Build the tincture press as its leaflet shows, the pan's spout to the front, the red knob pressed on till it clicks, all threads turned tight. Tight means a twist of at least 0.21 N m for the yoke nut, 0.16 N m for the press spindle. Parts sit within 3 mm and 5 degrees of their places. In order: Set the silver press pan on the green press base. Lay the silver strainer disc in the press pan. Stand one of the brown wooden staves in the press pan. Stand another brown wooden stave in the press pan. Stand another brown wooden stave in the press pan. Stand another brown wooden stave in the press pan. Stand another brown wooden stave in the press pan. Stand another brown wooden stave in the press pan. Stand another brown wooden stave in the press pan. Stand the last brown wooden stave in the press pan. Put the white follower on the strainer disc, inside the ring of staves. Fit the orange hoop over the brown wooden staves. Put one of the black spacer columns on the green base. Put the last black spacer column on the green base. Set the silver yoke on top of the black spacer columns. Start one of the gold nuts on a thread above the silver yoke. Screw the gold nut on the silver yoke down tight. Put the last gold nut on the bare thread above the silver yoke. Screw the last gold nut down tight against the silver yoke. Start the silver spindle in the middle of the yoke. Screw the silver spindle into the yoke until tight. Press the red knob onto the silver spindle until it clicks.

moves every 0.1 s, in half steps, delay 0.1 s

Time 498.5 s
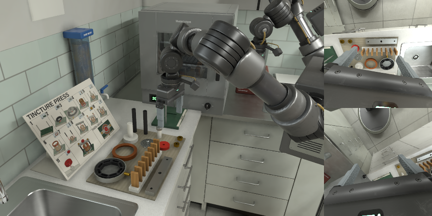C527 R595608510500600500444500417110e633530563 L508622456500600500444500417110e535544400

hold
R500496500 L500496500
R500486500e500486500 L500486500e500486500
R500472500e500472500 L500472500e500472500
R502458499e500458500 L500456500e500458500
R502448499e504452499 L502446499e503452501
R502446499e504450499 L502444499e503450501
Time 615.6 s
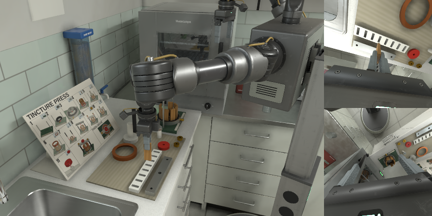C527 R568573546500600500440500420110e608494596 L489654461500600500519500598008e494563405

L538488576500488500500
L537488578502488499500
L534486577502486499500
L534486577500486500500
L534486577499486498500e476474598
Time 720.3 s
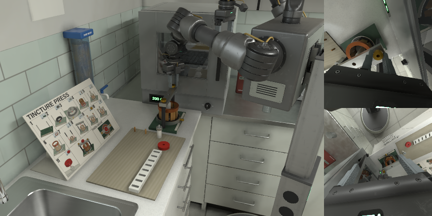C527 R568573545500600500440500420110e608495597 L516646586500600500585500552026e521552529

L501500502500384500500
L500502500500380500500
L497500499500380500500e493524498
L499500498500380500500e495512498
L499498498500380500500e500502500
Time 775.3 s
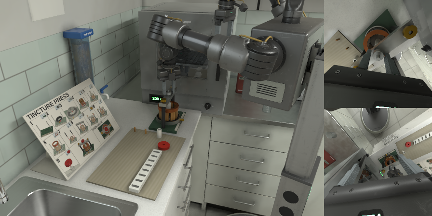C527 R568573546500600500440500420110e607495597 L509646565500600500590500544037e500554509

L502500499500378500500e503496503
L502500499500378500500
L502500499500376500500e500500500
L500500500500378500500e500498500
L498498501500378500500e503490501
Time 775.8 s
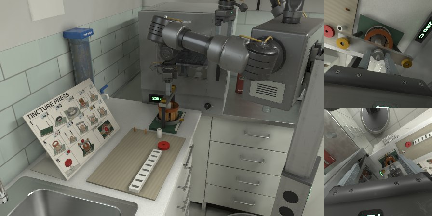C527 R568573546500600500440500420110e608495597 L509646565500600500507500600037e500555508

L500500500500378500500e500500500
L502500499500378500500e499498498
L502500499500378500500e501504502
L500500500500378500500e500502500
L500500500500378500500e500500500
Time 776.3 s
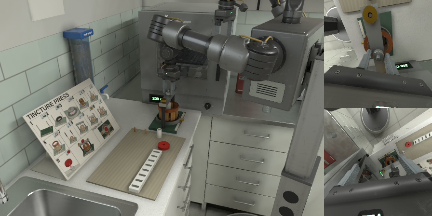C527 R568573546500600500440500420110e607495597 L509646565500600500418500557037e500555509

L500500500500376500500e500498500
L500500500500376500500e500498500
L500500500500378500500e500502500
L500500500500378500500
L500500500502386499500
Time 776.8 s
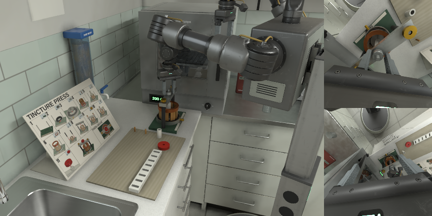C527 R568573546500600500440500420110e608495597 L509646565500600500415499447037e500556509

L500500500502426499500
L499500498500468500500
hold
L502500499500500500483
hold
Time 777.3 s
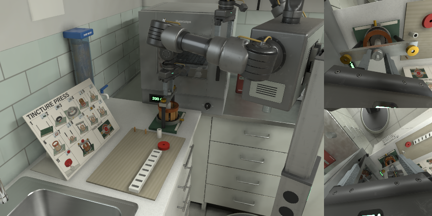C527 R568573546500600500440500420110e608495597 L509646565500600500437500422037e500558508

hold
hold
hold
hold
L500500500500546500500e506480504
L500500500500592500500
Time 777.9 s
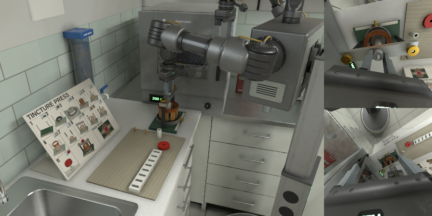C527 R568573546500600500440500420110e608495597 L509646565500600500436500423029e499558508

L500500500500620500500
L500500500500624500500
L500500500500622500500
L500500500500622500500e513466508
L500500500500624500500
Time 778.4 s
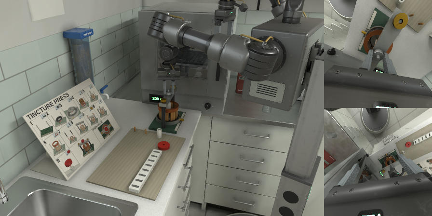C527 R568573546500600500440500420110e607495597 L509646565500600500403500523028e502551509

L500500500500622500500
L500500500500622500500
L502500499500622500500
L502500499501622502500
L502500499500624500500e508488505
